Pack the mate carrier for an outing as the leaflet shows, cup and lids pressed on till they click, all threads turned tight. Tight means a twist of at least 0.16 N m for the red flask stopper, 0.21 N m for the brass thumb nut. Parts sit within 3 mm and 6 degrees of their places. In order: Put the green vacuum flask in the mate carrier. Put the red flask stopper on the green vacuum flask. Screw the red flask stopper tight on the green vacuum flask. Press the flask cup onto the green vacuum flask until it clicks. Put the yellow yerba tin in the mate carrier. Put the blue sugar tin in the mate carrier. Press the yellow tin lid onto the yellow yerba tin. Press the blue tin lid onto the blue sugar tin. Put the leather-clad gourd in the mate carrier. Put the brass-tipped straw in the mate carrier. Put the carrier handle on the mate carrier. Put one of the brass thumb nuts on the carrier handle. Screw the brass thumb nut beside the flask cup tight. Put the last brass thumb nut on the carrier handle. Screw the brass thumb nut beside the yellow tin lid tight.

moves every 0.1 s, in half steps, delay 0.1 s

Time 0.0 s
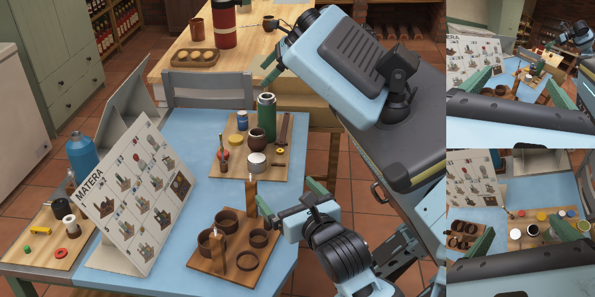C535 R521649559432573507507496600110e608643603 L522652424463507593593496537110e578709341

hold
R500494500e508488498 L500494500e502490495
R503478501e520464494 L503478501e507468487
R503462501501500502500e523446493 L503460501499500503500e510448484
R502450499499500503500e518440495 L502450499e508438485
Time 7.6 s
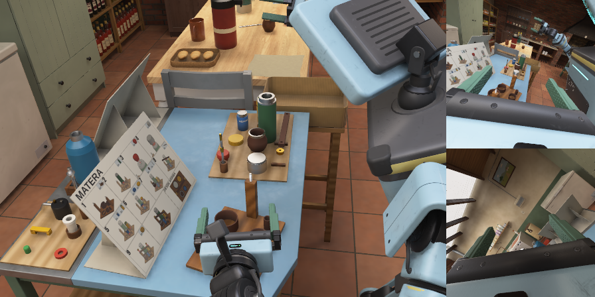C535 R522600583405483525506570571110e646636575 L499636392504507600600496496110e547686316

R451510456500464513500
R452524449501464506500
R455536438501462498500
R463542427503458492500
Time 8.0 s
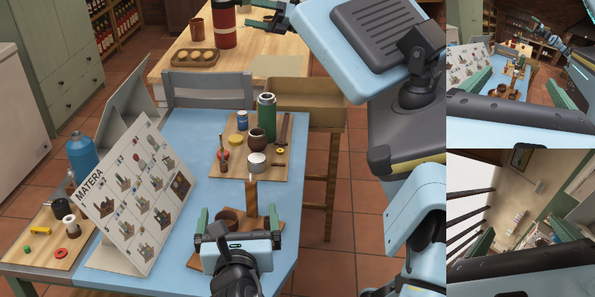C535 R511602573404474500481570568110e637639578 L499636392504507600600496496110e547686316

R475546419506456487500
R486552415506456479500
R494566418508458471500
R498576429510464465500
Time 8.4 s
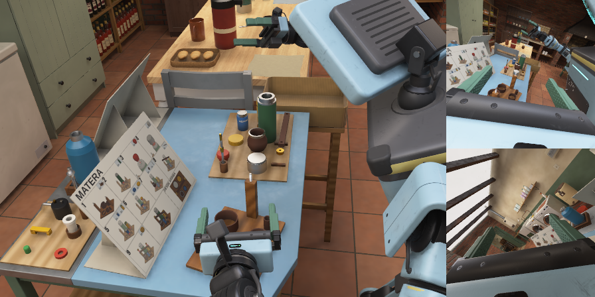C535 R505614553408487463465571561110e629639580 L499636392504507600600496496110e547686316

R502586443511470458500
R507594457512478453500e476498504
R510598472516486451500e479496504
R512600489518492448500e479484501 Le500498500
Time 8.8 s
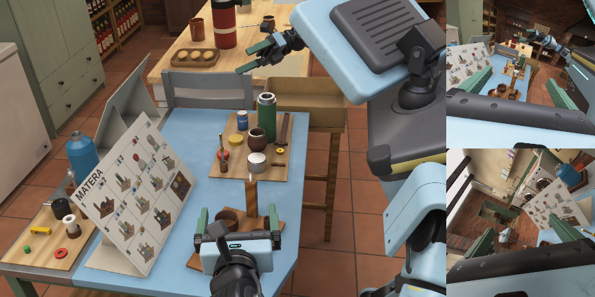C535 R505631542417515447474575561110e625639580 L499635392504507600600496496110e547686316

R515600507520500447500e478486503
R520606523525508440500e475484503
R520592539525516446500e479484501 Le498498499
R521578547526522452500
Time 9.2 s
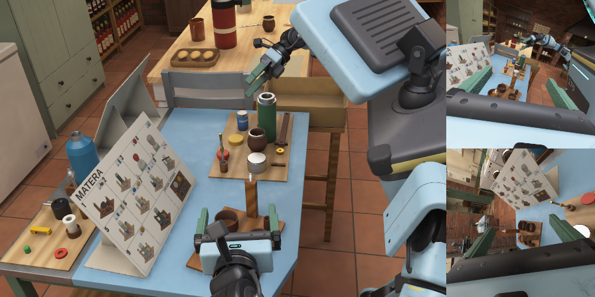C535 R508653543430553451503570571110e621637580 L499636392504507600600496496110e547686316

R521566557527528457500
R523554564526530462500
R525544568526534467500e486486499 Le500502500
R524532570528536471500e486484499
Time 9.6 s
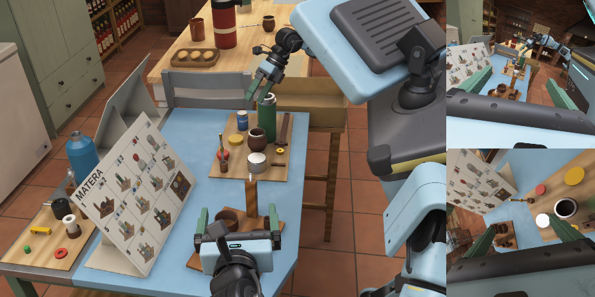C535 R512668555446581476539549578110e617635580 L499636392504507600600496496110e547686316

R522520569527536476500e486488499
R523514567526536480500e488490498
R522506566525536484500e488488498
R521498560524534489500e488490498
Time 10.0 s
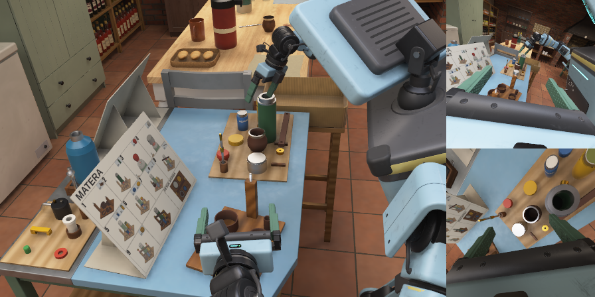C535 R518674573462592511570521569110e614631580 L499636392504507600600496496110e547686316

R519494553525530492500e491490498
R518492548522528495500e491490498
R516488541519526495500
R515488535515522497500
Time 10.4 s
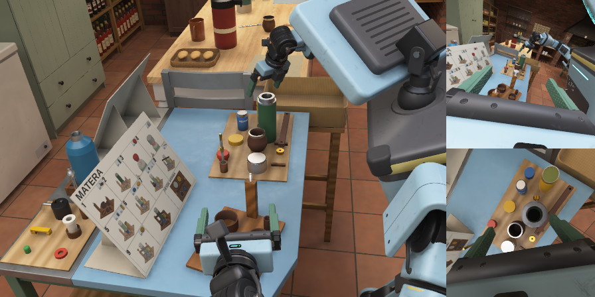C535 R522672584472590534585506553110e612629580 L499635392504507600600496496110e547686316

R512490530514518498500
R510490523513514500500
R506492515508510499500
R503496510506506499500
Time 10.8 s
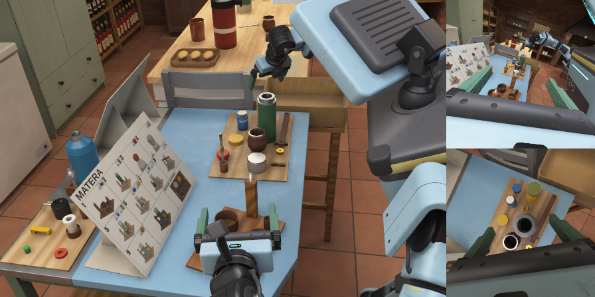C535 R525670590478587545591501542110e612629580 L499636392504507600600496496110e547686316

R501498506
hold
hold
R501502498
R500512500
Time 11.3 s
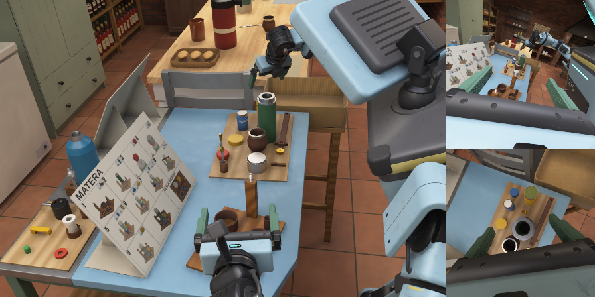C535 R525670591480586547592500540110e611629580 L499636392504507600600496496110e547686316

R499528502500500500497
R498550503
R498568503499500502491e500510500
R499572502
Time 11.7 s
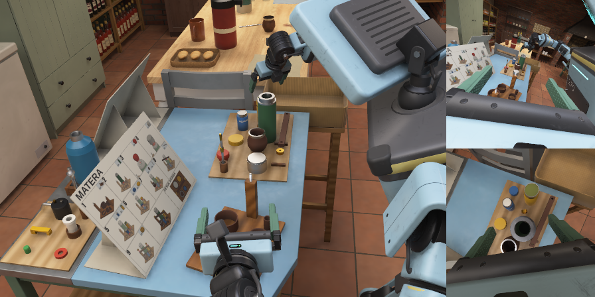C535 R525678592480586547592500540101e611631580 L499636392504507600600496496110e547686316

R497568500500500500496
R500564500
R500554500
R500542500
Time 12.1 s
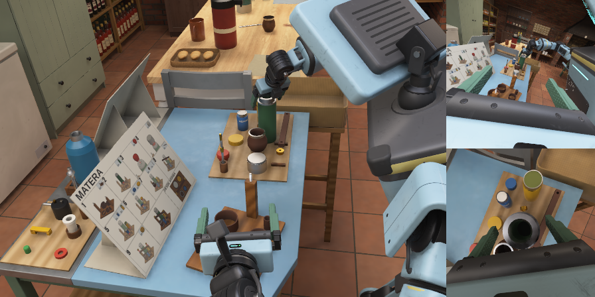C535 R524691592480586547592500540096e610633580 L499636392504507600600496496110e547686316

R500532500
R500516500
R500504500500500500497
hold
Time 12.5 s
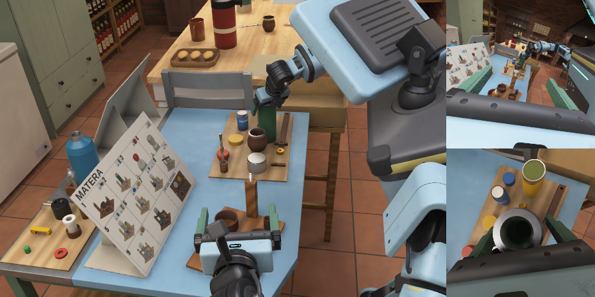C535 R524698592480586547592500540095e609634580 L499636392504507600600496496110e547686316

hold
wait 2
R500500500500500500463
hold
hold
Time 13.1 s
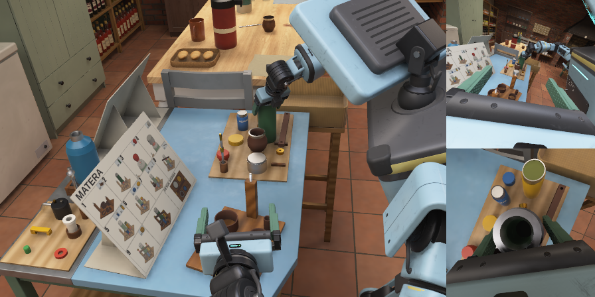C535 R524698592480586547592500540079e609634580 L499636392504507600600496496110e547686316

hold
hold
hold
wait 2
R500488500
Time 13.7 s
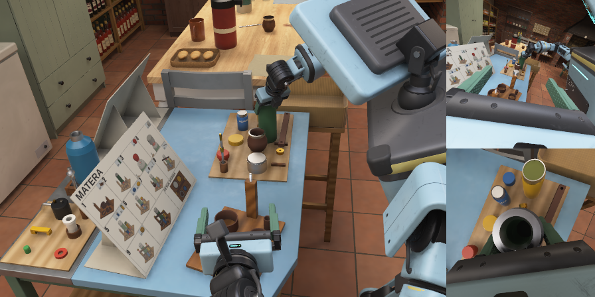C535 R524698592479586547592500540067e609634580 L499636392504507600600496496110e547686316

R498472499500498500500
R490444500499494502500
R482420501500490500500
R463410501500486500500
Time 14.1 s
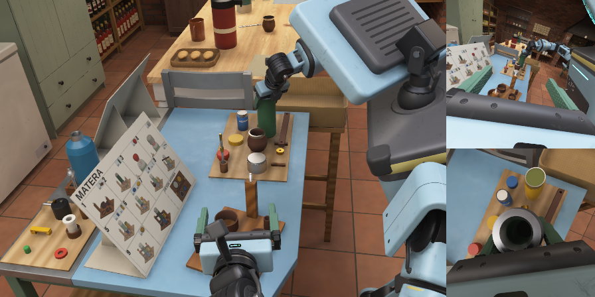C535 R523687592478586546590500544067e610633580 L499635392504507600600496496110e547686316

R445410502502484501500
R435412502502482501500e458460489
R432414502500480500500e453454485
R432414502500480500500
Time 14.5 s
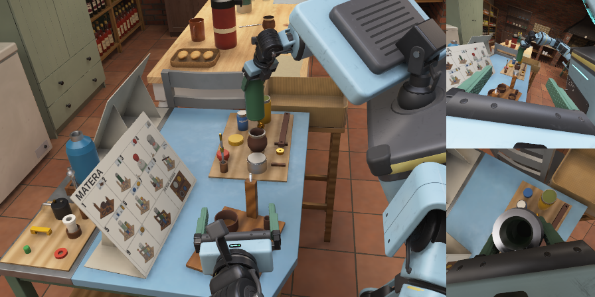C535 R511671593472586543584500554067e604627579 L499636393504507600600496496110e547686316

R433414500502478501500
R434416499502476501500
R433416495502476501500
R431420481502476501500
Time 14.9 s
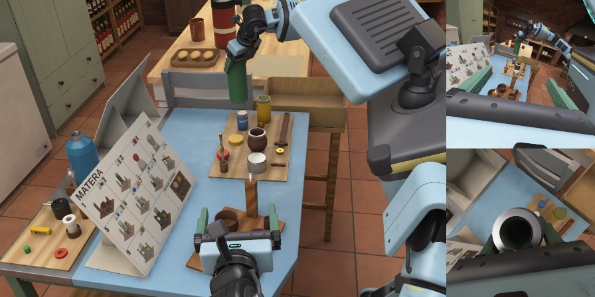C535 R494650592464586537572500570067e589617573 L499636393504507600600496496110e547686316

R431426465500476500500
R437440444500474500500
R446456424500474503500e461472469
R458478408500474503500e475480477
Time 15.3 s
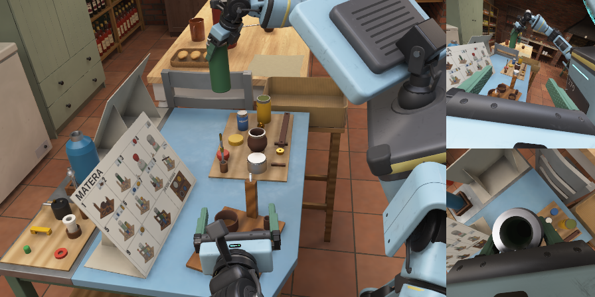C535 R482638583459586530559500581067e579612567 L499636392504507600600496496110e547686316

R471496398500472500500e481490485
R481514395500472500500e488498493
R490526397500472500500e494502498
R496530397500472500500
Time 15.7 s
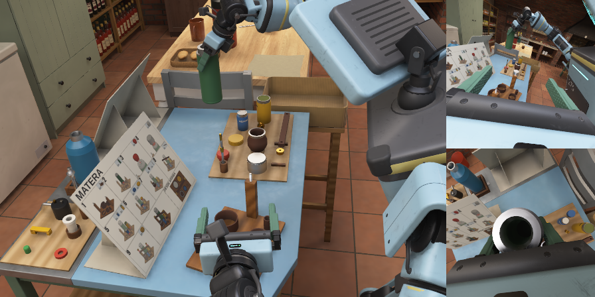C535 R476638560453586521541500591067e575609563 L499636392504507600600496496110e547686316

R497528395498472499500
R497530395498472499500
R497532395500472500500
R497532395500472500500e480502487
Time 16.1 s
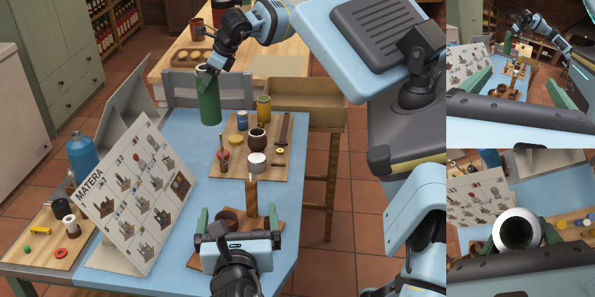C535 R475645537450586511520500598067e572611562 L499636392504507600600496496110e547686316

R498530396500472500500e474500482
R501532396500474500500e471502479
R504532396497474500500e472506480
R507536398498474499500e469508478
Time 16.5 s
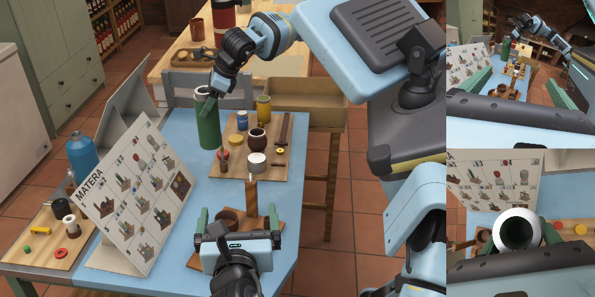C535 R475653514448586500500500600067e567611558 L499636392504507600600496496110e547686316

R510536401500476500500e469506475
R515538402500476500500e470504473
R519544403500476500500
R522538402499478502500
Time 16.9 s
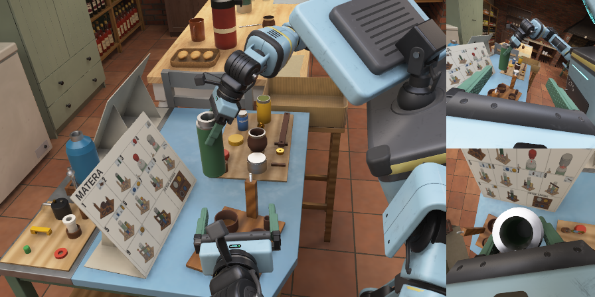C535 R477662492449586490481500598067e560613552 L499636392504507600600496496110e547686316

R526542403500480500500
R528544407500480500500
R531544410498480499500e469510465
R532542418498484499500e472506465
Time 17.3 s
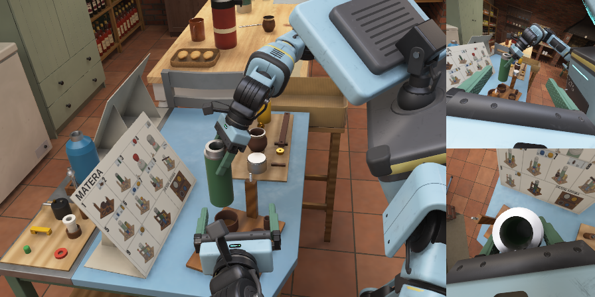C535 R484673468452586481464500593067e550616543 L499636392504507600600496496110e547686316

R529538428500488500500
R523528449500490500500
R514518470500494500500
R507506488
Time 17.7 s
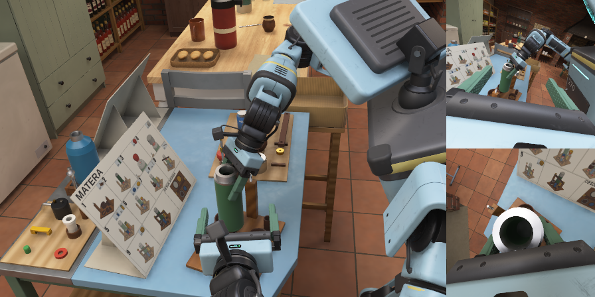C535 R489679457453586478457500590067e546618538 L499636392504507600600496496110e547686316

hold
hold
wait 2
R488498498
R474498494
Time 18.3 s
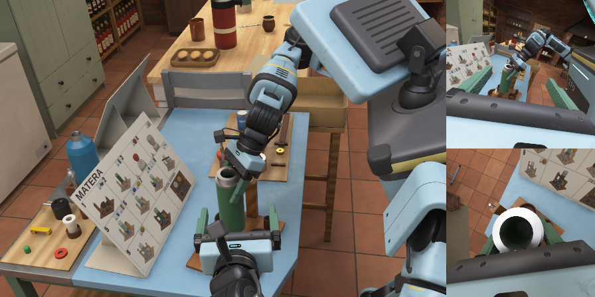C535 R489680456453586478457500590067e545619536 L499636392504507600600496496110e547686316

R456498491
R442500489
R446508490
R457518493
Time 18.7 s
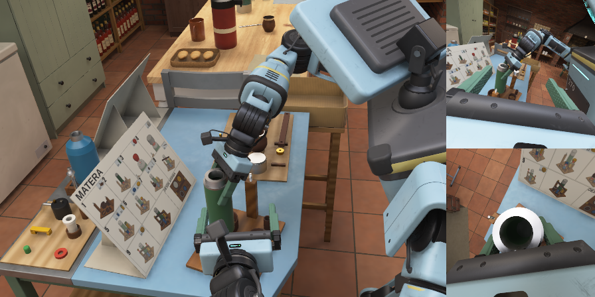C535 R478680454454586478457500590067e542622531 L499636392504507600600496496110e547686316

R475524496
R491528498
R497526500e495512496
R500528500498500499500e497508498
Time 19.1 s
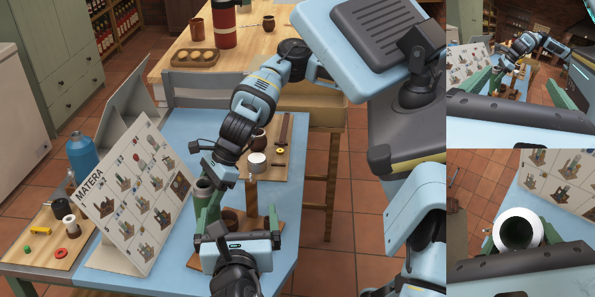C535 R474685453453586478457500590067e540625529 L499636392504507600600496496110e547686316

R502528501
R502530501
R503532500
R501530498
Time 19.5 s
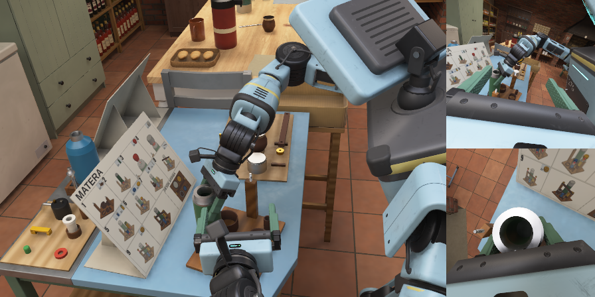C535 R473692453454586477457501590067e539628528 L499635392504507600600496496110e547686316

R500522500
R500512500
hold
R503502500
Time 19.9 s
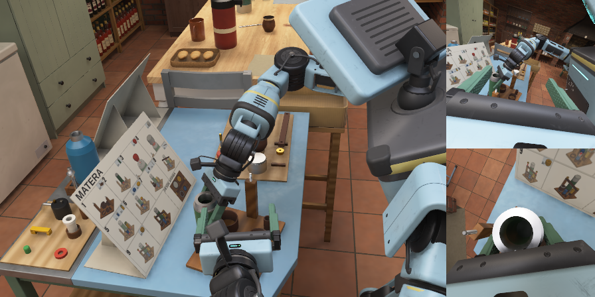C535 R473697453454586477457501590067e539631528 L499635392504507600600496496110e547686316

hold
hold
R500504500501500498511
hold
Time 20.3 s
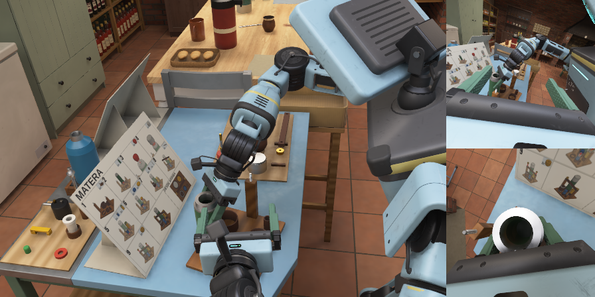C535 R473697453453585477457501590067e539631528 L499636392504507600600496496110e547686316

hold
L500500500
hold
hold
R500486500
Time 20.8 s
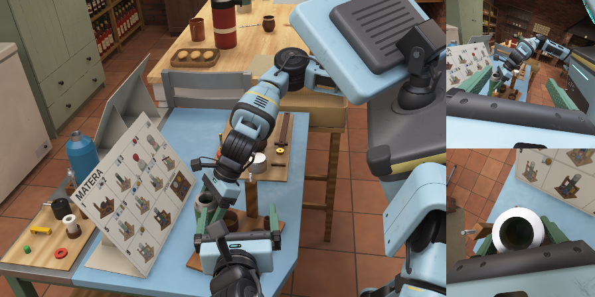C535 R474697453454586478457500590078e539631528 L499636392504507600600496496110e547686316

R500472500
R500454500
R500440500
R500418503e512452504
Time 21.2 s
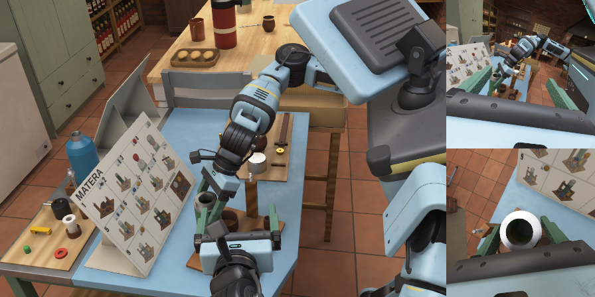C535 R474690453454586478457500590078e539628528 L499636392504507600600496496110e547686316

R507410511500498500500
R530432537500496500500
R554466564500496497500
R562490583500494497500
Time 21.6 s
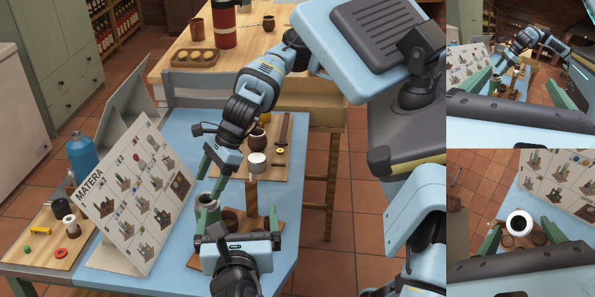C535 R478674458454586477455500589078e544619533 L499636392504507600600496496110e547686316

R560504589501494498500e563502588
R554510592502494497500e566502581
R549508596501494496500
R541506602500492497500
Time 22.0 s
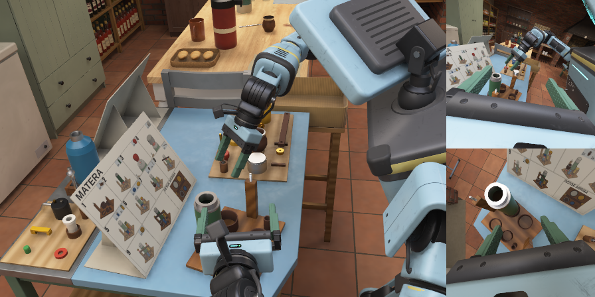C535 R491674478456586475451500587078e557618552 L499635392504507600600496496110e547686316

R534508604501492496500
R526504605502492497500
R522504604502492497497e571520549
R515506606502492497500e567518541
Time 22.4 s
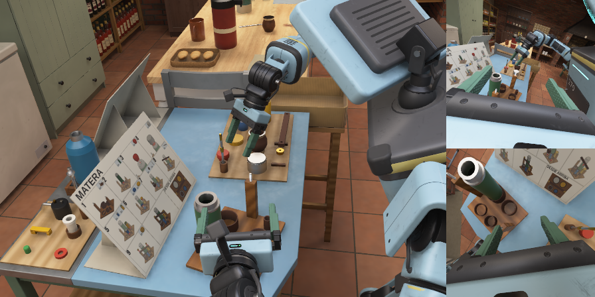C535 R498675501459587474446500584078e574624567 L499636392504507600600496496110e547686316

R508510609501494498500e559516532
R500518605501494498500
R494528603502492497500
R488542598502492497500
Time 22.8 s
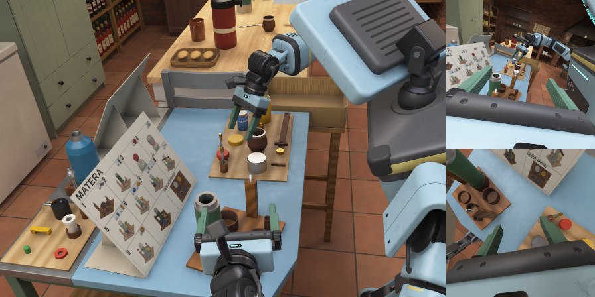C535 R499678525462588472442500581075e587628575 L499635392504507600600496496110e547686316

R483552592501492498497
R477562584501494498497
R472568577501494498500
R466574568501494498500
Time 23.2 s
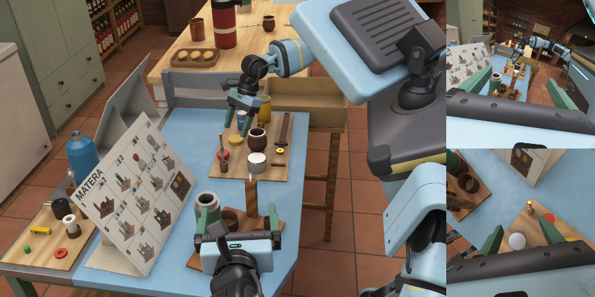C535 R494692547466589471437501577072e588636576 L499636392504507600600496496110e547686316

R464578561503494500500
R465578554503496500500e455528482
R468570543503496500500
R476550530
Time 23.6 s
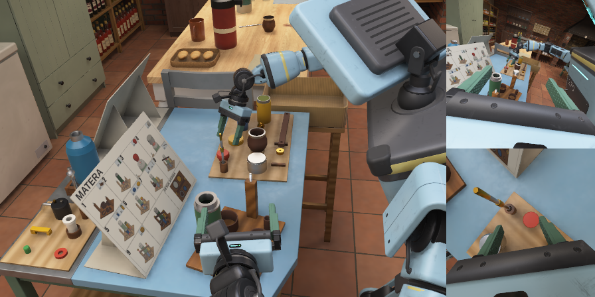C535 R487707558467590470434501575072e581641573 L499636392504507600600496496110e547686316

R485530519
R493512509
R499504502500500500500
hold
